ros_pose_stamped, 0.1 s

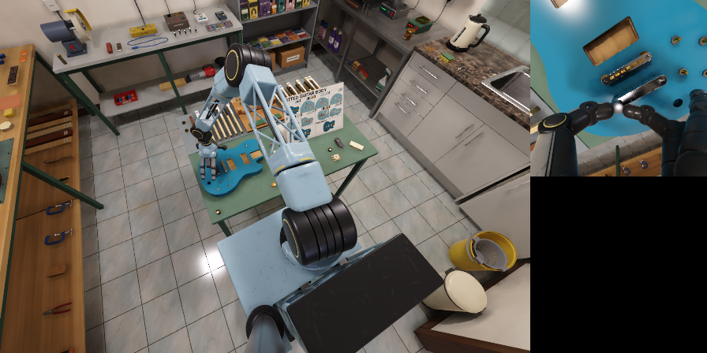R 748 113 76, -3 2 -100, -82 57 4, 12, tips 0 -19 158, 30 117 163, 0 16 160, -30 117 163. Camera -2 171 1117, 43 -23 -87, -48 -88 0
pose: {position: {x: 0.7479, y: 0.1130, z: 0.0762}, orientation: {x: 0.464, y: -0.886, z: -0.015, w: 0.011}}
gripper: {position: 0.0123}
thumb: {thumb_x: 0.0000, thumb_y: -0.0194, thumb_z: 0.1579}
index: {index_x: 0.0303, index_y: 0.1173, index_z: 0.1631}
middle: {middle_x: 0.0000, middle_y: 0.0162, middle_z: 0.1602}
ring: {ring_x: -0.0303, ring_y: 0.1170, ring_z: 0.1632}

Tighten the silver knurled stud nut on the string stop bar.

pose: {position: {x: 0.7486, y: 0.1142, z: 0.0760}, orientation: {x: 0.257, y: -0.966, z: -0.017, w: 0.007}}
gripper: {position: 0.0000}
thumb: {thumb_x: 0.0000, thumb_y: -0.0180, thumb_z: 0.1576}
index: {index_x: 0.0303, index_y: 0.1133, index_z: 0.1657}
middle: {middle_x: 0.0000, middle_y: 0.0135, middle_z: 0.1587}
ring: {ring_x: -0.0303, ring_y: 0.1116, ring_z: 0.1669}
